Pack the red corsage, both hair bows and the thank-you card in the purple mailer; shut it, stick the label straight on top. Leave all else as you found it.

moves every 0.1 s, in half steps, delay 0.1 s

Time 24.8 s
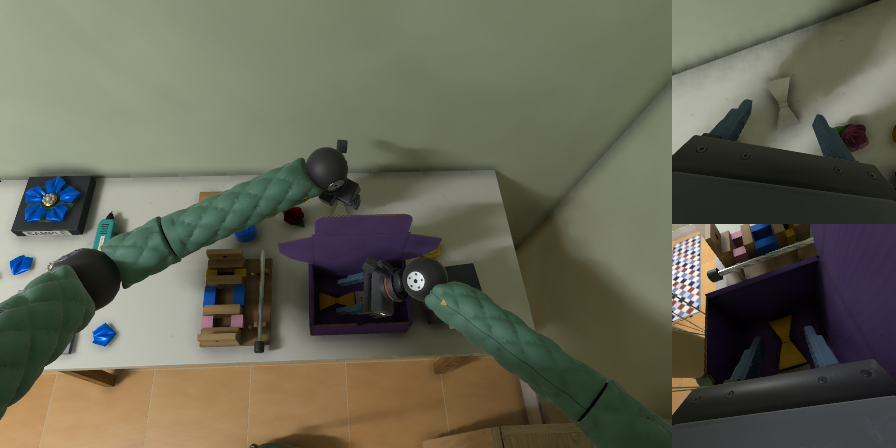C562 R512738332424565505506500600056e631668235 L511742398515595527588500452086e393692320

R563426484500500507500 L504538512503494499500
R573440476502500516500 L498528503501498498460
R584454474502500518500 L496516499500500500460
R592464476501500517500 L498502499500500500460
R594472485501498517500e520474458 L498496499500500500461
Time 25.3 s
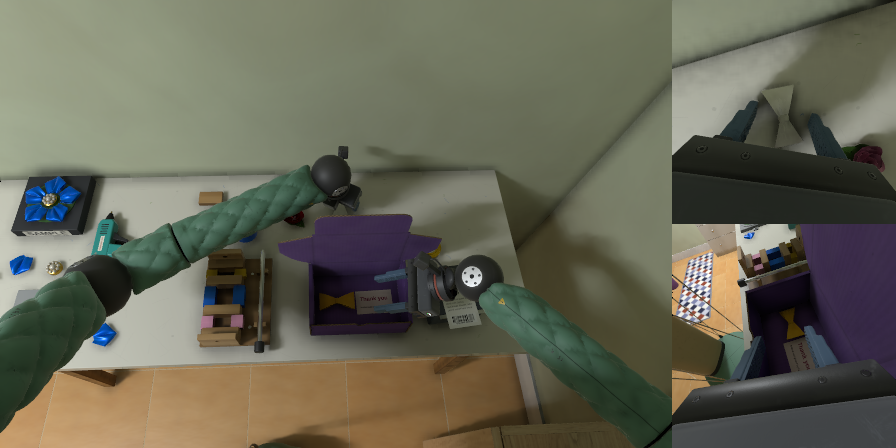C562 R531724327418557505506500600056e640658223 L512749400514595528589500454061e396694319

R597474494499496516500
R596474510500494514500
R593472522501494513500
R582468539500494512500 L498496499501500498497
R572464554499494509460 L498492496
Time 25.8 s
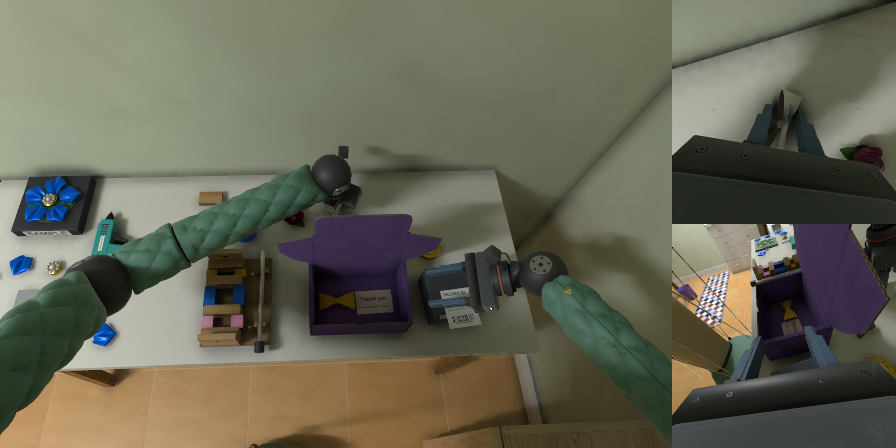C562 R560716331410544501502500600056e644652215 L512749400514595528589500454030e395694319

R548464569499492509460 L497478498
R528466578500494507460 L498458499
R508470572501496506460e472524575 L498450499
R495476554502498504480e476518563 L497454498
R491486528 L497472498500500500503
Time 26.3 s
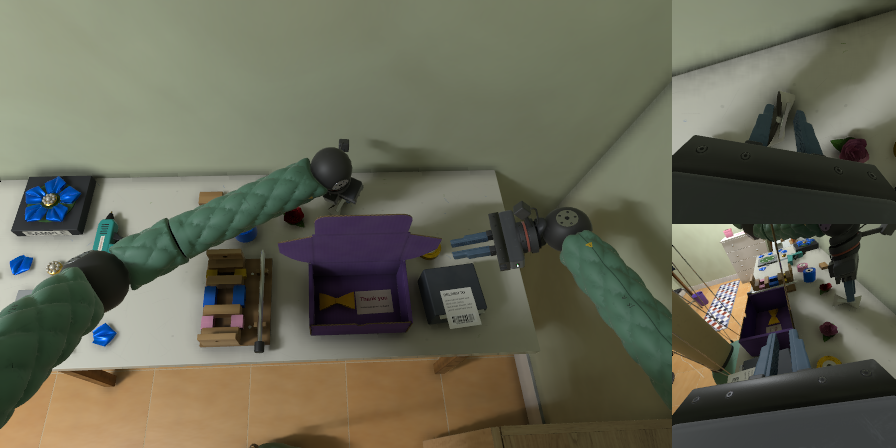C562 R568709349408538497497500600016e640655227 L512742400514595528589500454029e394693320

R496494507500500500500 L499486497
hold
hold
hold
hold
hold
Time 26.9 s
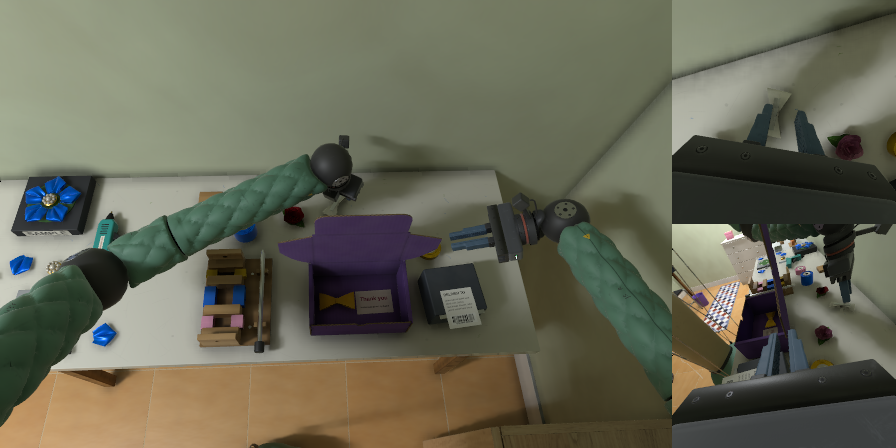C562 R567708351407538497497500600013e639656231 L512739400514595528589500454032e394692321

R497496498
hold
R497496498
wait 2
L492498495497500501533
L486498488493500503500
L484496485493500503500
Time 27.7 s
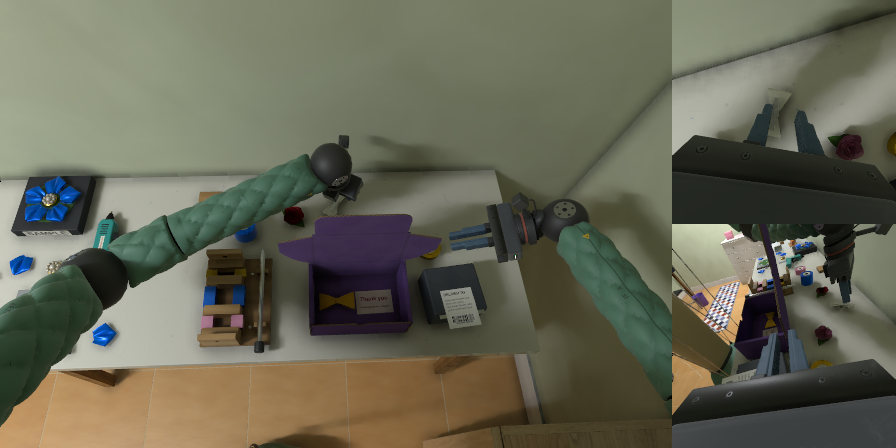C562 R567708351407538497497500600013e639656231 L511739400514595527589500454032e394692321

L482496484492500505500
L479498481491502506500
L480500482491502503500
L493522503493500503500
L507544522
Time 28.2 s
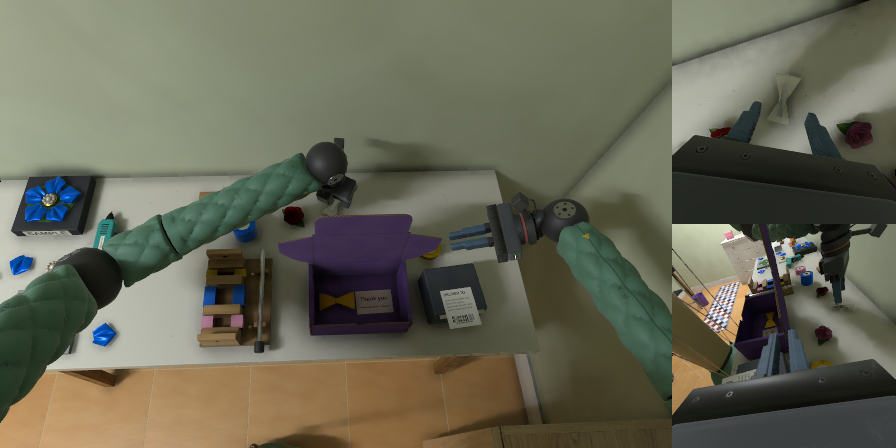C562 R567708351407538497497500600013e639656231 L507740396510598519589500453065e392691321

L510546521
L505536508
L498518499
L495504497
hold
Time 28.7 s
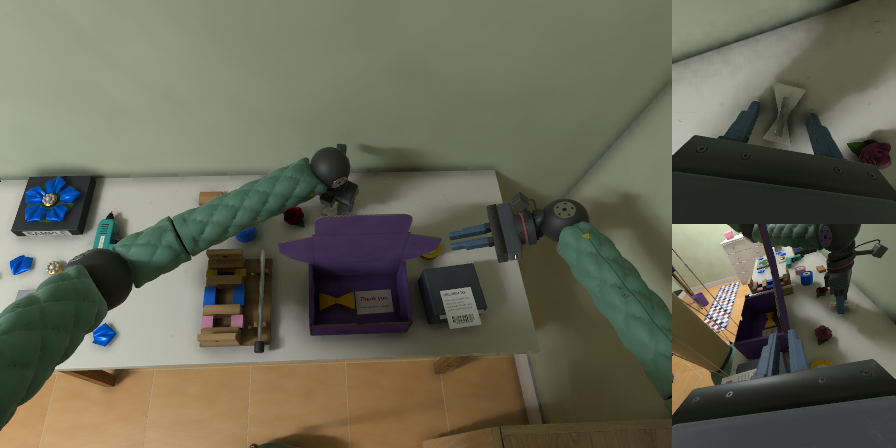C562 R567708351407538497497500600013e639656231 L508750399509598518589500454065e396692321

L498496499501500498466
hold
L498498499500500500500
hold
L498494499
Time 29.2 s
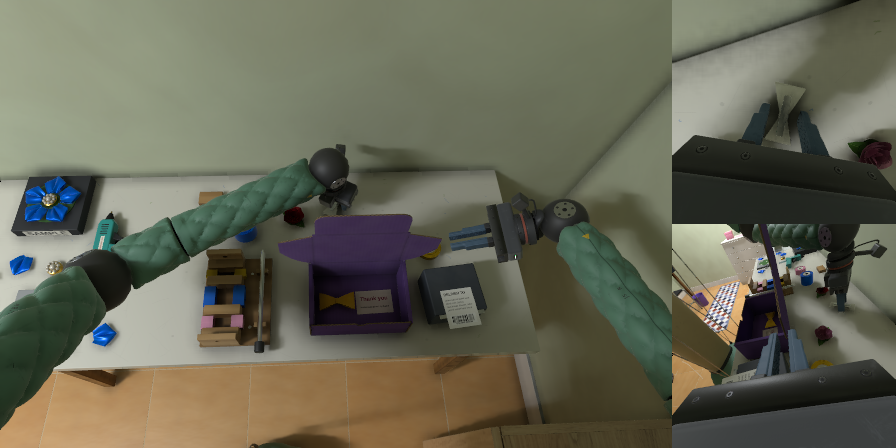C562 R567708351407538497497500600013e639656231 L508750399509598518589500454036e396692321

L498476499
L498458499
L498452499
L497456498e513492509
L497472498
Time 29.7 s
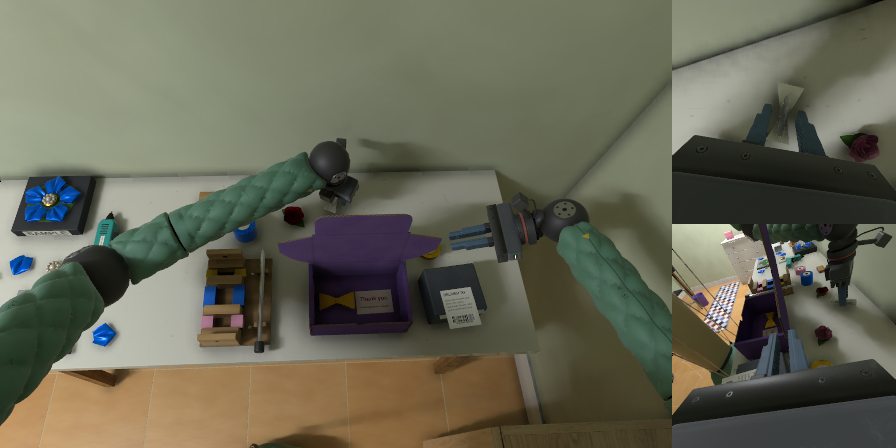C562 R567708351407538497497500600013e639656231 L508743399510598518589500454034e395690323

hold
L498496499
hold
L495496497
L475486486497506501500
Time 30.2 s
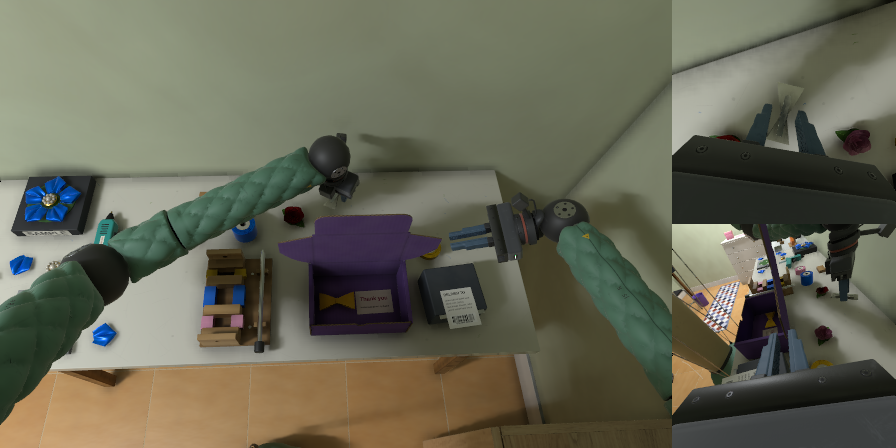C562 R567708351407538497497500600013e639656231 L508740399510598518589500454034e395690323

L454474472496510499500
L433462461496514499500
L420456450494518501500
L417452448496518502500
L417452444497518501500
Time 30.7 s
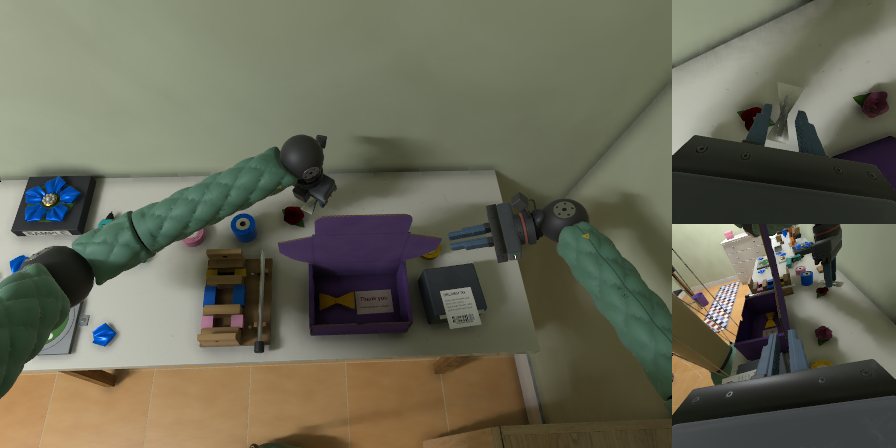C562 R567708351407538497497500600013e639656231 L491730389511598514581499442034e374688320

L421456441498518499500
L421456439500516500500e422490477
L426456435500516500500e425490475
L429456430500516500500
L435458424503516499500
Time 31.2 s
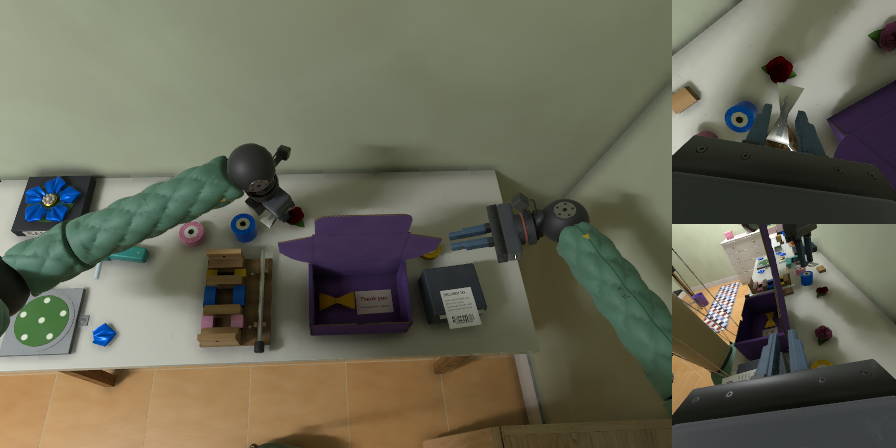C562 R567708351407538497497500600013e639656231 L472720374513598512573499431034e354686314

L442460417504516498500
L456466409504516498500
L469468405504516498500
L491476401504514498500
L512482398505516496500
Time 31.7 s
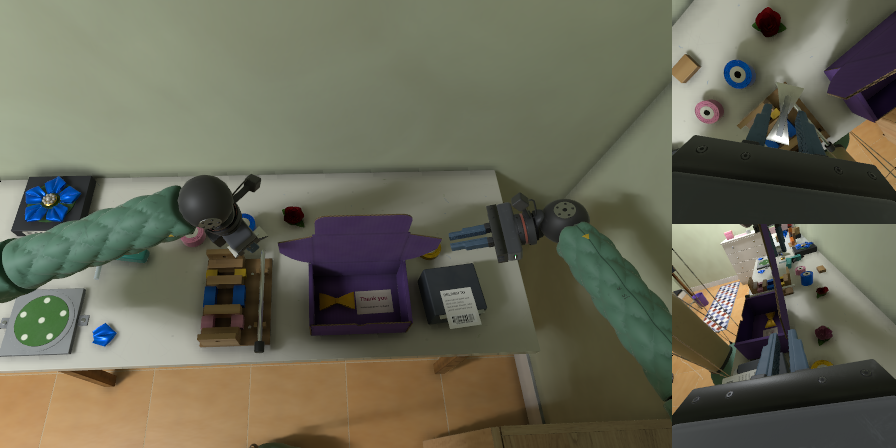C562 R567708351407538497497500600013e639656231 L460711350516598515562501421034e334681306

L540492406505516496500
L563500419505516496500
L582510437503516495500
L593516453503516495500
L599520469504518493500
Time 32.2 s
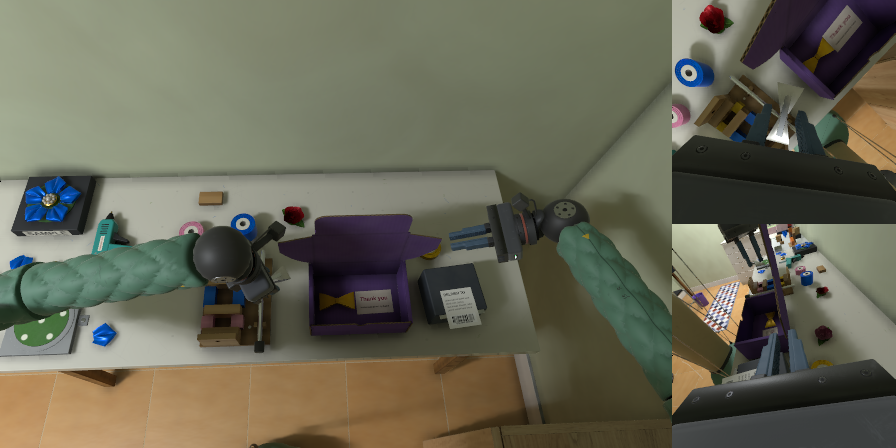C562 R567708351407538497497500600013e639657231 L479712327523596516548503412034e345690304

L599522484504518493500
L603524493503520492500
L600524501503520492500
L600528508501520491500
L598530514501522491500e581516515
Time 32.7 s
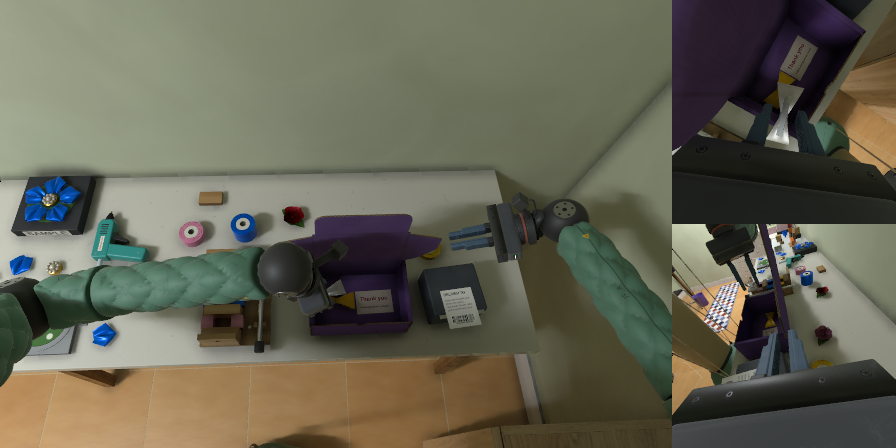C562 R567708351407538497497500600013e639657231 L508720327532594513531503405034e368696309

L593534518499522490500
L589542520497522491500
L569556519498518492500
L544566512499512494500
L523566505499506497500
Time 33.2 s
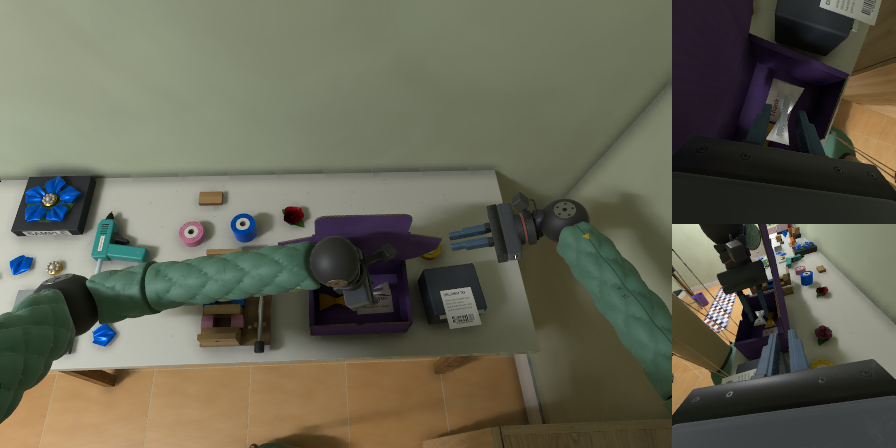C562 R567708351407538497497500600013e639656231 L528732331539592506515500401034e382699311

L512558503
L508546503
L504534501501500498522
L501518498
L498504499
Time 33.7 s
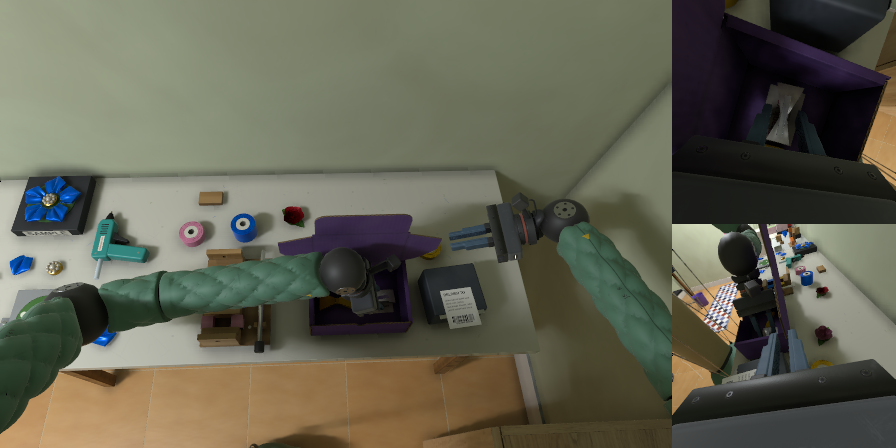C562 R567708351407538497497500600013e639656231 L532746332540591505513500401040e385702308

hold
hold
hold
L492470497
L486440496
L477418495
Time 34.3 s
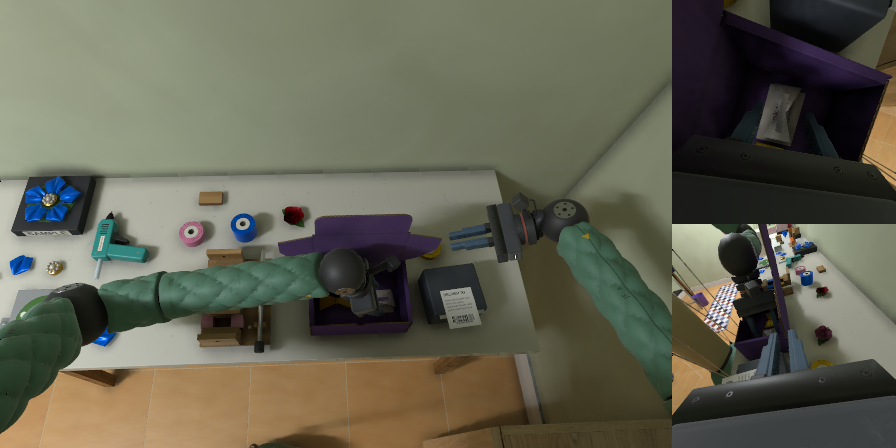C562 R567708351407538497497500600013e639656231 L531743332540591505513500401056e384702309

L468410491499500502500
L447418479498500503500
L424438467498502503500
L410452463498504503500
L405460466498504503500
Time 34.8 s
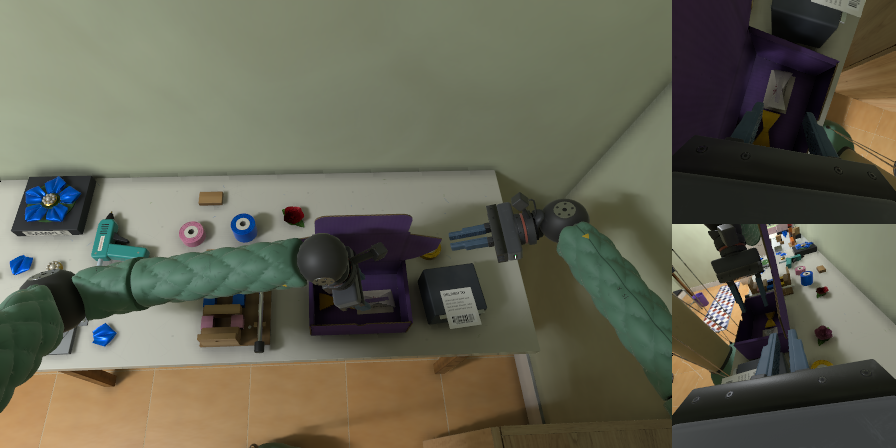C562 R567708351407538497497500600013e639656231 L519723328539592505513500401056e374696312

L399464475498506503500e417478489
L397470485499508502500
L397472497497508501500
L397474507497508501500
L399478523497510498500
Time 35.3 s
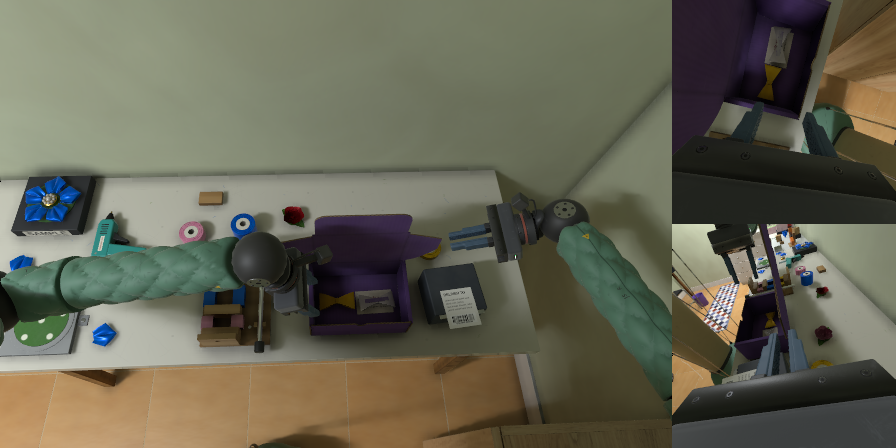C562 R567708351407538497497500600013e639656231 L490713323538593501506498400056e344686308

L405482539498512496500
L416488555498514496500
L428496570498514496500
L445506584499512494500
L464514591500512493526
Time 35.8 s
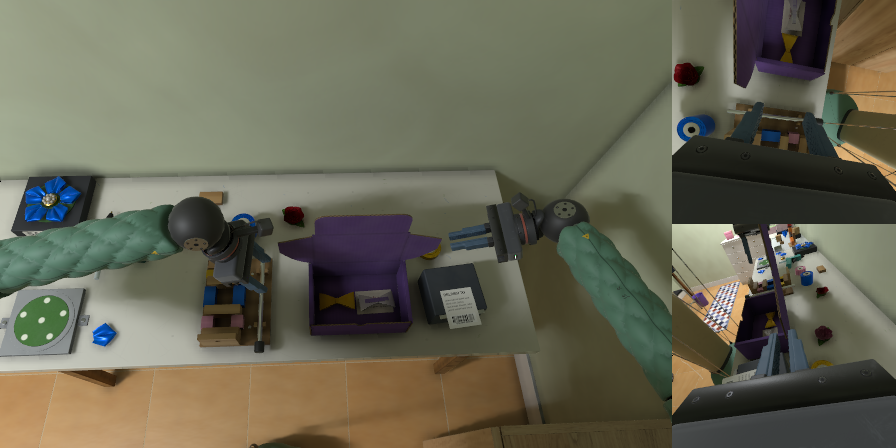C562 R567708351407538497497500600013e639657231 L469710335540591495495496400056e326673306

L481522595499514490500
L495530595499514490500
L508536594499514490500
L519538589500514488500
L527544587500514486500
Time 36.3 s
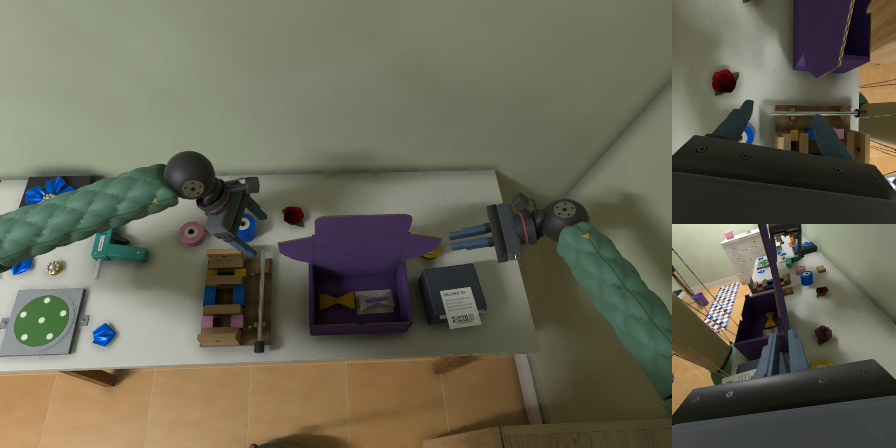C562 R567708351407538497497500600013e639657231 L465718361546588488482496402082e327671309

L532546583500514486500
L535546578500514486500
L537544575501512484500
L533538560500510486500
L525528542499508490500
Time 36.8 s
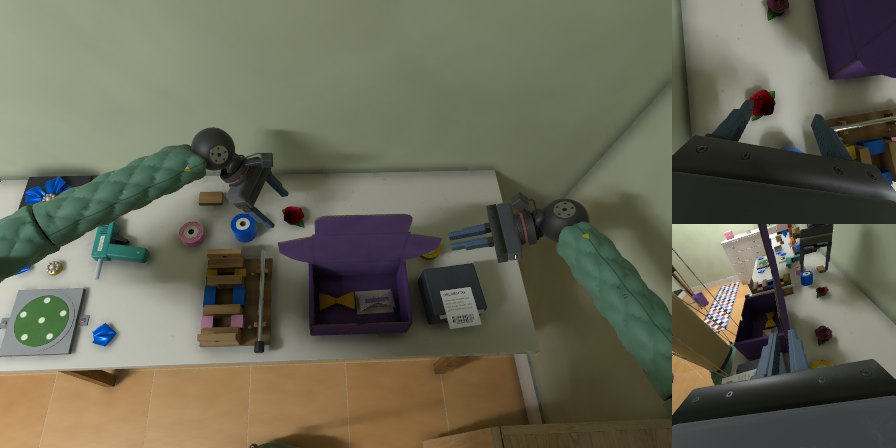C562 R567708351407538497497500600013e639656231 L475732385557580479468498405082e347679317

L511514519
L502502504501500498500
L497496498
hold
L501500498
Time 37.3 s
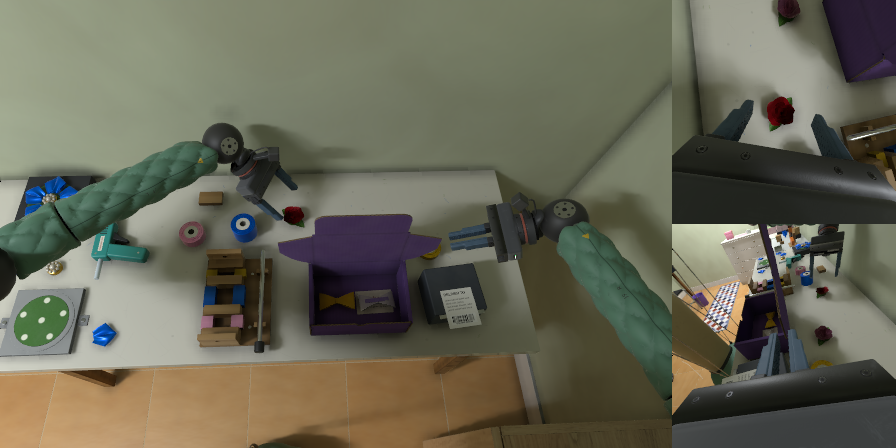C562 R567708351407538497497500600013e639656231 L478735389559578478465499406082e350680318

R498498499 L511518498
L520534494
L524544492503502499500
L522544493
L510538495
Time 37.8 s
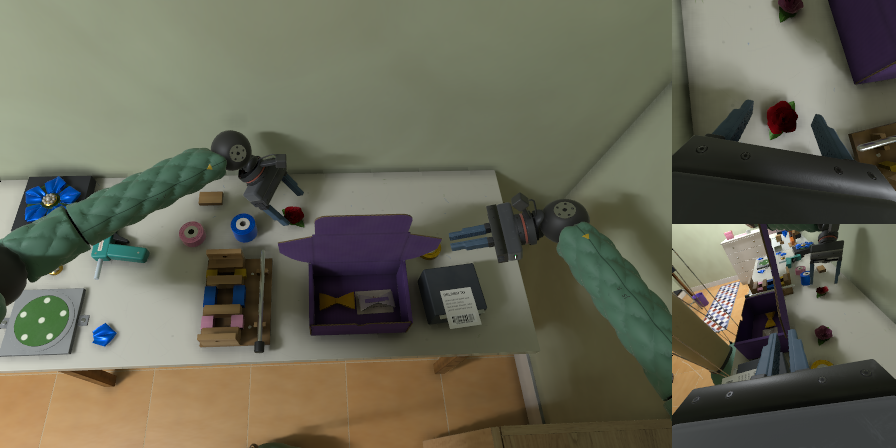C562 R567708351407538497497500600013e639656231 L483743389559578478464500407082e356683318

L502530497
L498516499
hold
hold
L498496499500500500460
L498496499500500500460
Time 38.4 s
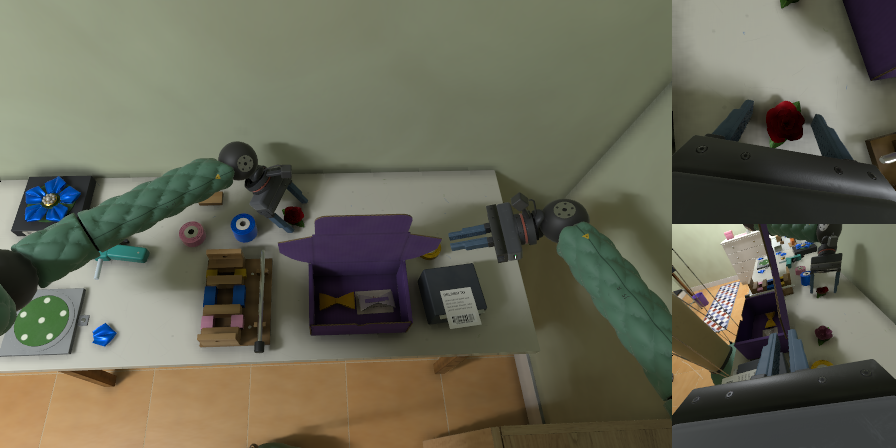C562 R567708351407538497497500600013e639656231 L484749388559578478464500407082e357685317

L498496499500500500460
L498496499500500500470
hold
hold
hold
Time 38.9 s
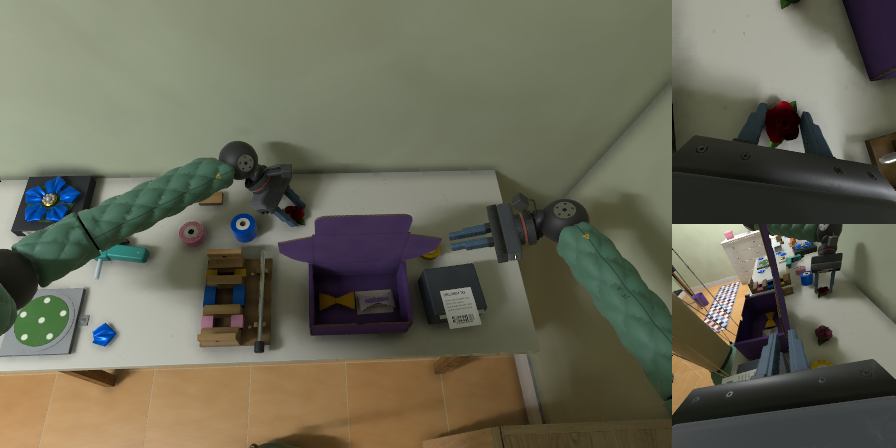C562 R567708351407538497497500600013e639656231 L484748388559578478464500407044e357685317

hold
L497494498
L497476498
L498458499
L498452499500500500497
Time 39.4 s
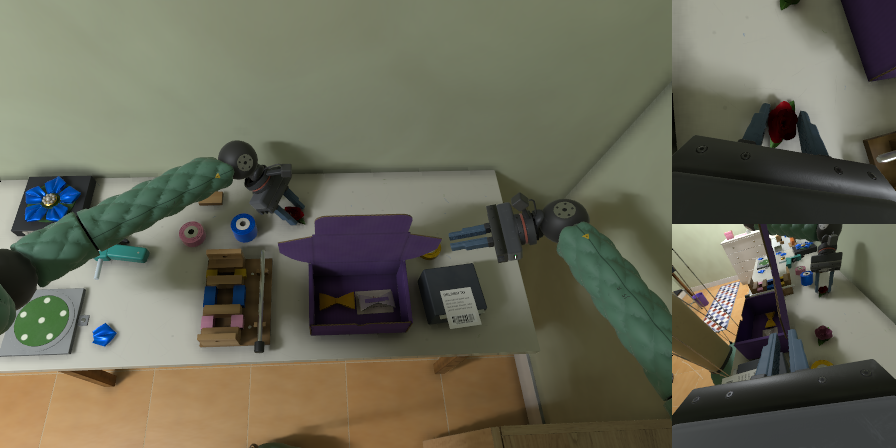C562 R567708351407538497497500600013e639656231 L484745388559578478465500406039e356683318

L498458496
L497472498
hold
L498496499500500500496
L498498499501500498509
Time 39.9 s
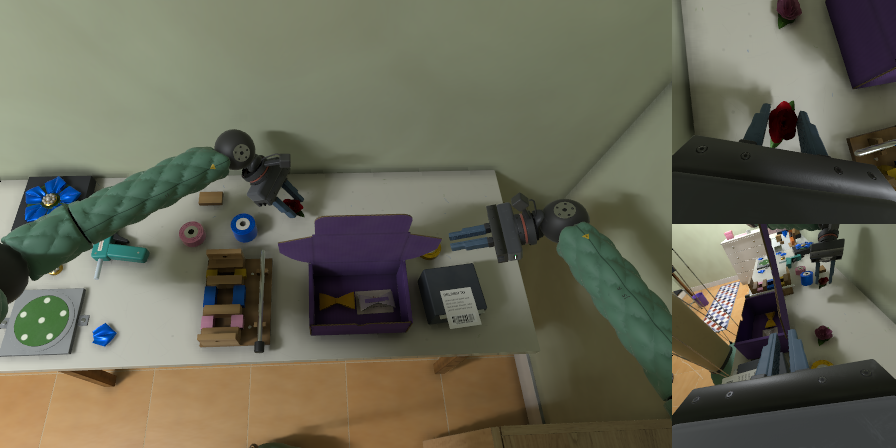C562 R567708351407538497497500600013e639656231 L484738388559578478464500407038e355681319

hold
hold
L498496499
hold
hold
L495478492500496500500
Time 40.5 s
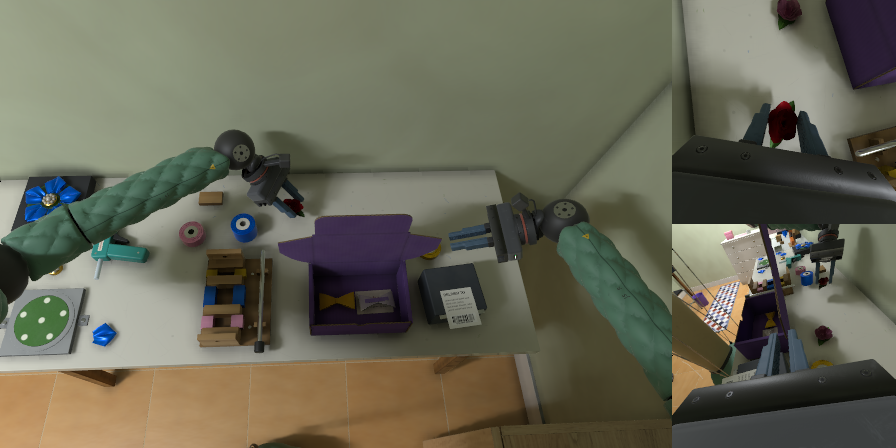C562 R567708351407538497497500600013e639656231 L484738388559578478464501407038e355682319

L493452481499492502500
L490426472499486502500
L490408465497482501500
L489402459497482501500
L492402454499482502500
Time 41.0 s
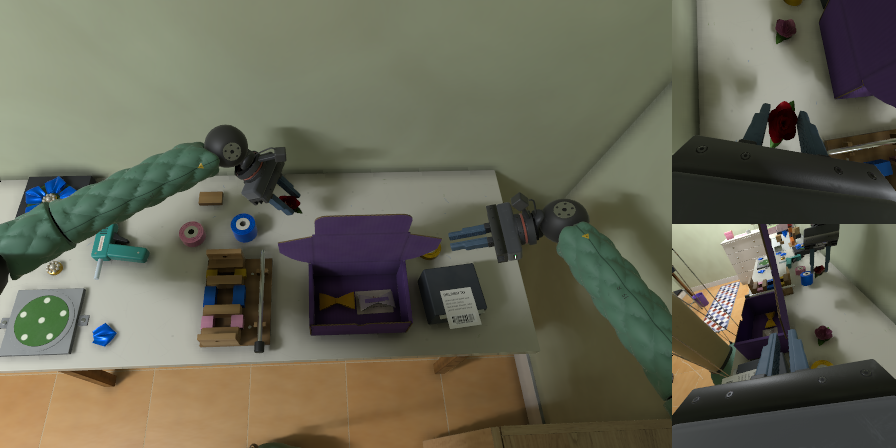C562 R567708351407538497497500600013e639656231 L482722382560578484476499403038e344676317

L493406448499482502500
L492410442500482500500
L496418433501484498500
L499424425501484498500
L503434416501484498500
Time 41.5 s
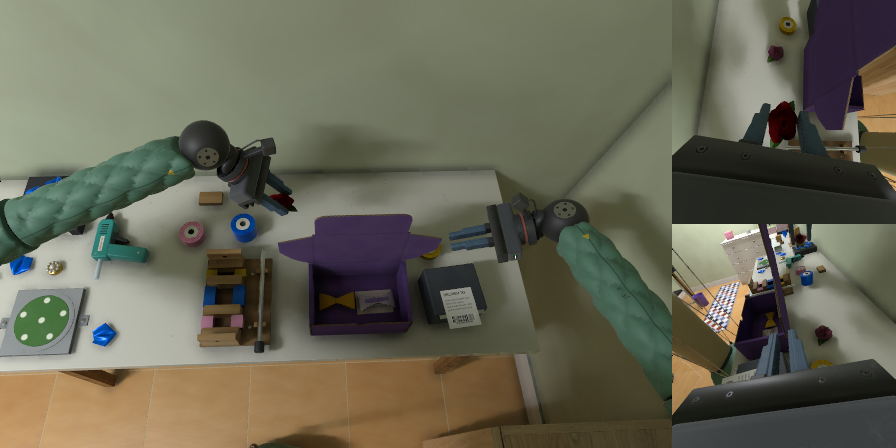C562 R567708351407538497497500600013e639656231 L481698366562579495492500400038e333670314

L507450409501486498500
L516470403501486498500
L526488402501488498500
L539508408502490497500
L549528415502490497500
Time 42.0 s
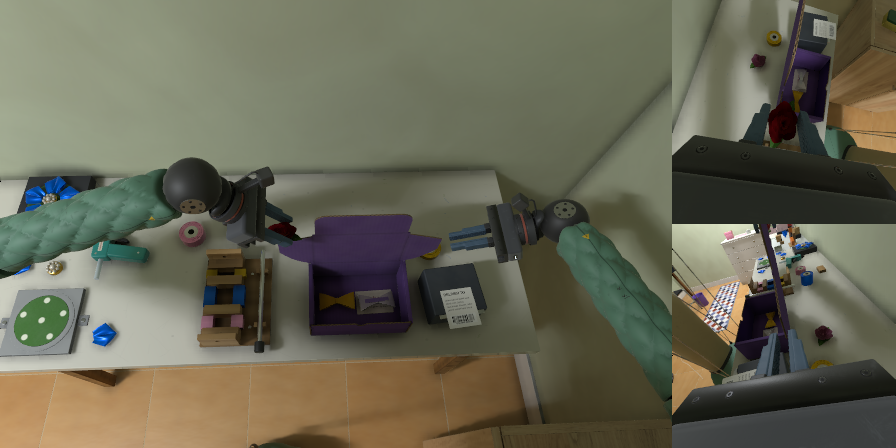C562 R567708351407538497497500600013e639656231 L485689344562578504505501400038e331673311

L559546431501490496500
L564556449502490494500
L570566467502492494500
L571570482503494492500
L573572498501496491500
